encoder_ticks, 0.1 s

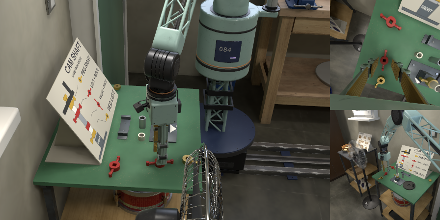R joints 19 58 76 0 46 59, 922 -302 53, -1 0 -100, -98 -21 1, 54. Torso joints 153. Camera 1955 -280 979, -81 -1 -59, -3 100 3
2261,2709,2912,2047,2577,2720,54,153

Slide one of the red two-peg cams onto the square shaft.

2261,2708,2915,2050,2567,2735,54,153
